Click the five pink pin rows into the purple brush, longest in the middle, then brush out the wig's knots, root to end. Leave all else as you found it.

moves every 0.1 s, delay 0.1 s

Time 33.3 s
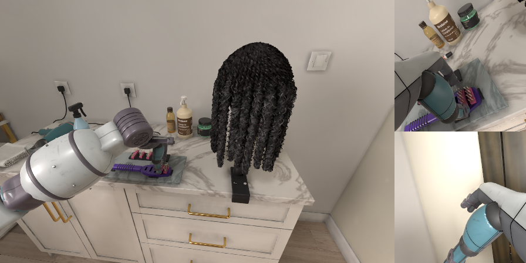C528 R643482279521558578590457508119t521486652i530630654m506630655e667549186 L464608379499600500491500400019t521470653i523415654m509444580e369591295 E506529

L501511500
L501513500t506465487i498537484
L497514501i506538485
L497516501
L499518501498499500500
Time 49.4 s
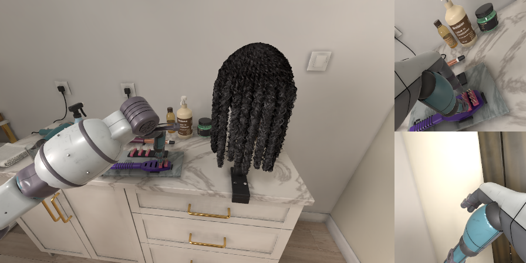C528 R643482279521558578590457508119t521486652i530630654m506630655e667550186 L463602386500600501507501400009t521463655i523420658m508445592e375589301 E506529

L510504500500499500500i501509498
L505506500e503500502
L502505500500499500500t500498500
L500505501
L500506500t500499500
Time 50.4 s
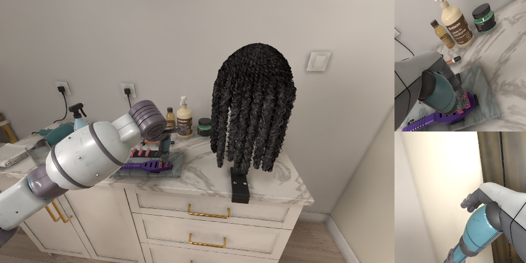C528 R643482279521558578590457508119t521486652i530630654m506630655e667550187 L468604387500600501509501400000t521453653i524430655m508445593e378591303 E506529

L500516501
L500517501
Lt501502501
hold
Lt501503501
Li500501500
L499514501t501504501
L499509501t502504502
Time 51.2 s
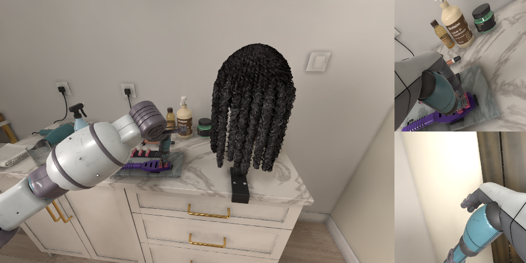C528 R643482279521558578590457508119t521486652i530630654m506630655e667550187 L468604387500600501509501400000t521452653i524430655m508445593e378591303 E506529

L499504501
L500499500
L498494501t501507501i499496500
L494488503500501500500t501511501i499492500
L483486509t500511500i499490500e489488498
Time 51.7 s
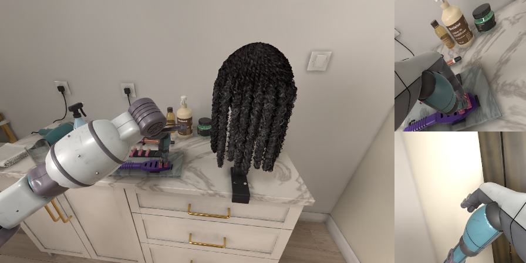C528 R643482279521559578590457508119t521486652i530630654m506630655e667550186 L467602387500600500508500400001t522458654i524428655m508445593e378590303 E506529

L469492516500502500500t499509499i499489500
L457498522500503500500t499508499i499489500
L452501525500503500500t499509499i498489500
L450501526500503500500t500510500i499490500
L451500526500503500500t500510500i499490500e480490487
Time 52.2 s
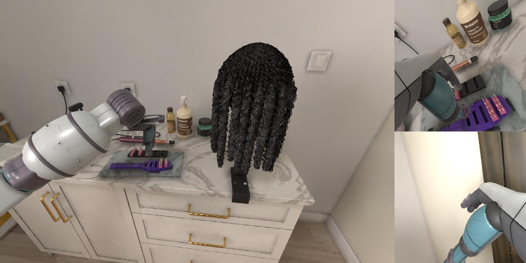C528 R643482279521558578590457508119t521486652i530630654m506630655e667550186 L451599396499600500505500400022t521472654i522412655m508445593e370585299 E506529

L453500525501503500500t500511500i499489500
L456500523501503500500
L466505518
L479511511t500502500
L492513504
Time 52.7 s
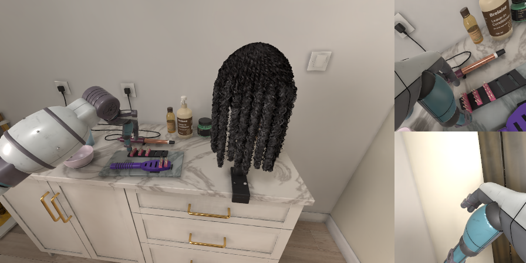C528 R643482279521558578590457508119t521486652i530630654m506630655e667550186 L428600409500600500499500400043t521485653i521398655m508445593e363582294 E506529

L498507501501501500500
hold
L500500500500500500500
hold
L501504500
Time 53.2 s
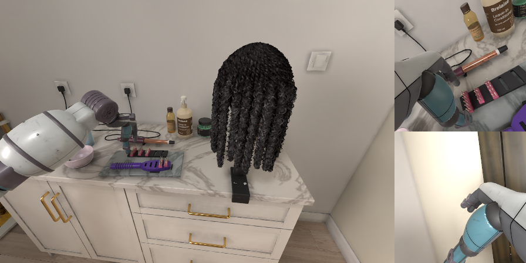C528 R643482279521558578590457508119t521486652i530630654m506630655e667549186 L426603409500600501499501400044t521486654i521398655m508445593e362583293 E506529

L501510499
L501514499
L500515500
L500511500500501500500
hold
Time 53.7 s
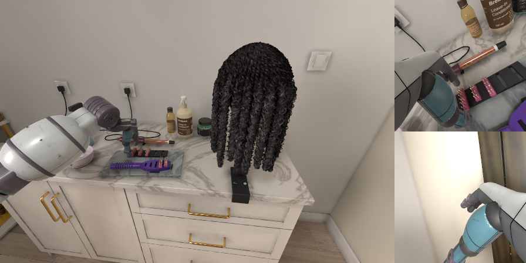C528 R643482279521558578590457508119t521486652i530630654m506630655e667549186 L427609409500600500499500400044t521486654i521398655m508445593e362585292 E506529

hold
hold
Lt500496500i500502500
Lt500495500i500504500
Lt500495500
Lt500496500i500505500
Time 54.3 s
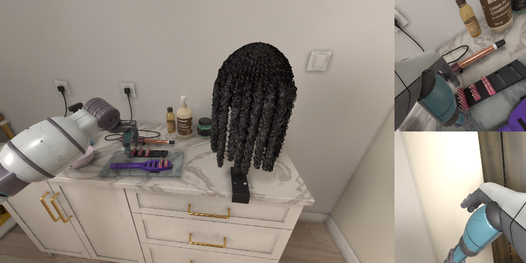C528 R643482279521558578590457508119t521486652i530630654m506630655e667549186 L427609409500600500498500400039t521483654i521401655m508445593e362585291 E506529

Lt500496500i500506500
Lt500496500i501506500
Lt500496500i500503500
Lt500496500
Lt500496500
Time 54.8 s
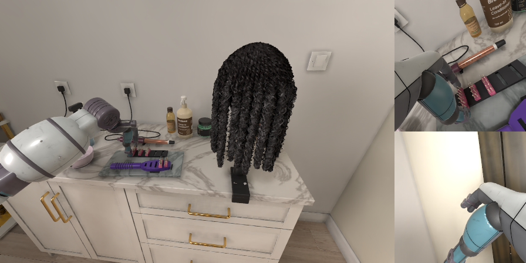C528 R643482279521558578590457508119t521486652i530630654m506630655e667549186 L427609409500600500498500400031t521477654i522406655m508445592e362585291 E506529

Lt500496500
Lt500495500
Lt500500499i500504499
Lt500495499i501509499m500500499
Lt501490498i502514498m500501496
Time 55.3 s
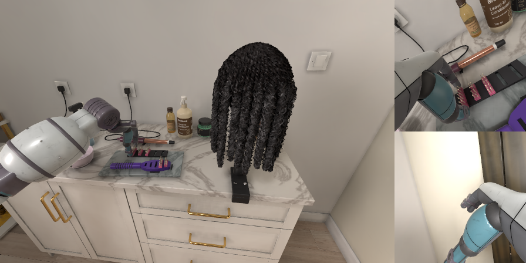C528 R643482279521558578590457508119t521486652i530630654m506630655e667549186 L427609409500600500498500400027t521474653i521406655m508445592e362585292 E506529

Lt501486497i502517497
Lm500500496
L500495500m500500496
L500487500m500500496
L502476498m500500496e500489505
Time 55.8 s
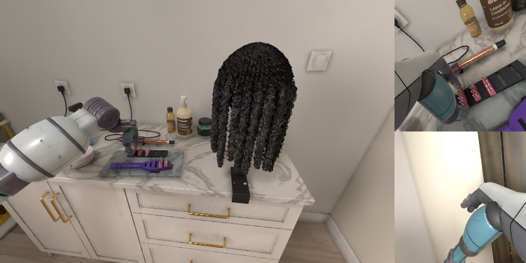C528 R643482279521559578590457508119t521486652i530630654m506630655e667549186 L427609409500600500498500400025t521473653i522408655m508446587e362585292 E506529

L506468495499499500500e501486508
L516471489t501486498m500500496e502490507
L529485480500498500500e504499505
L538497473500497500500m500499497
L541501470499496500500
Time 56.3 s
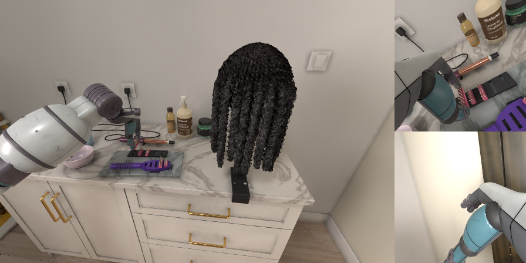C528 R643482279521559578590457508119t521486652i530630654m506630655e667550186 L435597403500600501500501400025t521473653i522408655m508446581e363581295 E506529

L541501470499497500500
L541501471499497500500
L536506475500497500500
L527513481e509508504
L516519488499499500500e504507500
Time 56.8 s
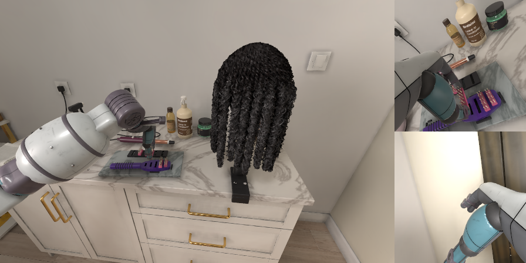C528 R643482279521559578590457508119t521486652i530630654m506630655e667549186 L453598389500600501506501400026t521473653i522408655m508445579e369586298 E506529

L506519495
L501515499
hold
hold
hold
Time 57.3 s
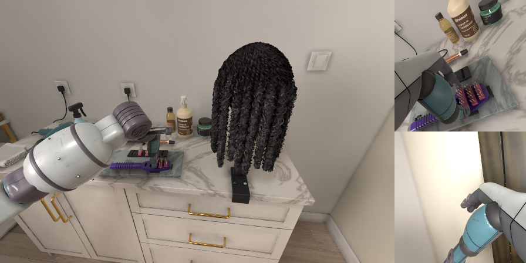C528 R643482279521559578590457508119t521486652i530630654m506630655e667549186 L457605386500600500507500400026t521473653i522408655m508445579e370589297 E506529

hold
L500502501
L500504502
L500505502
L499505501
hold
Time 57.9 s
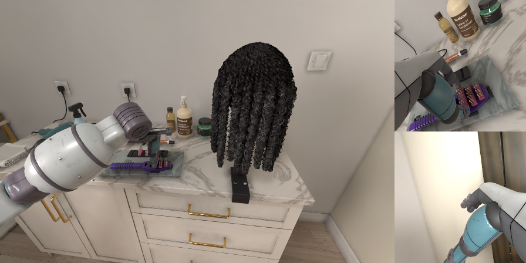C528 R643482279521558578590457508119t521486652i530630654m506630655e667549186 L457606386500600500507500400026t521473653i522408655m508445579e370589297 E506529

hold
Lt502485497i502514498m500499499
hold
Lt501489498i501511498
Lt500496500i500504500m500501500
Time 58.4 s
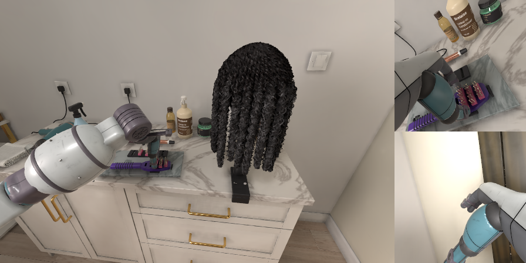C528 R643482279521558578590457508119t521486652i530630654m506630655e667549186 L457607387500600500507500400026t522473653i522408655m508444579e370590296 E506529

Lt500501500i500500499m500501501
Li500499500
Lt500501500
Li500499500
Lt500503500i500498500
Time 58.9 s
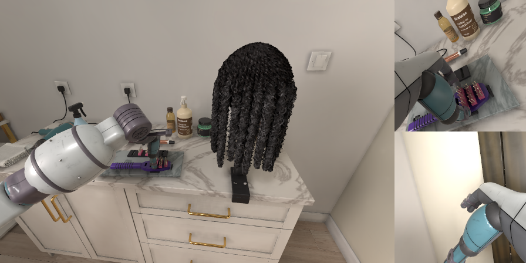C528 R643482279521558578590457508119t521486652i530630654m506630655e667549186 L457607387500600500507500400029t521475653i521406655m508445579e370590296 E506529

Lt500504500i500496500
Lt500504500i500497500m500500502
Li500499500m500501507
L500499500i500501500m500500507
L500494500m500500508
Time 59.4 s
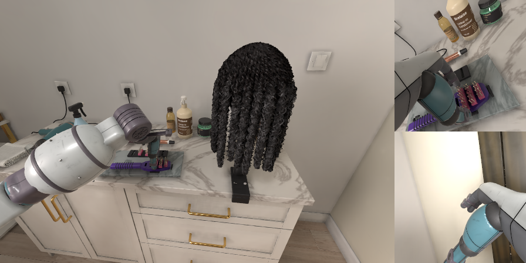C528 R643482279521558578590457508119t521486652i530630654m506630655e667549186 L457607387500600500507500400035t521479653i521403655m508445582e370590296 E506529

L501489500m500500507
L501487500500501500500
L501489499
L500493499500501500500m500500501
hold
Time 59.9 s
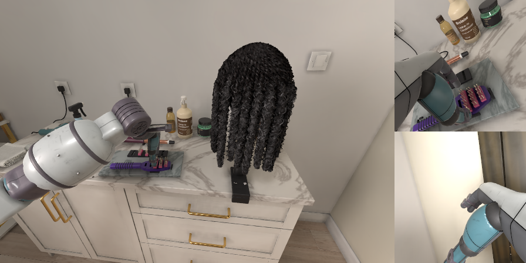C528 R643482279521558578590457508119t521486652i530630654m506630655e667549186 L457603386500600500506500400034t521480653i521404655m508446592e370588298 E506529

hold
Lt500498500i500502500
Lt500494500i500505500
Lt500491500i501508500
Lt500490500i501510500
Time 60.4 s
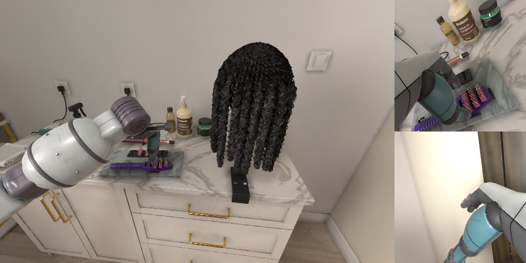C528 R643482279521558578590457508119t521486652i530630654m506630655e667549186 L457602386500600500505500400029t521476654i522407655m508446593e370588298 E506529

Lt500489500i501511500
Lt500490500i501511500
Lt501492498i501509498m500500499
Lt500501500i500501500m500500501
Lt499500500i500501501m500500501
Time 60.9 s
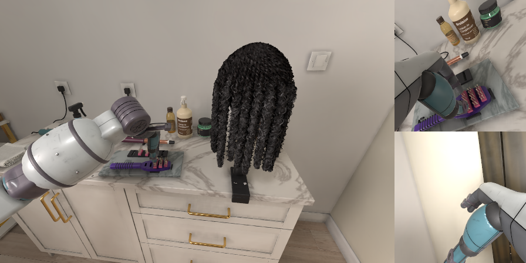C528 R643482279521558578590457508119t521486652i530630654m506630655e667549186 L457602386500600500505500400006t522461653i524423654m509446592e370588298 E506529

Lt500493498i501506498m500500499
Lt502475492i504523492m500500496
Lt500501500i500499500m500499500
Lt500496499i500504499m500500499
Lt499510503i498490503m500500502
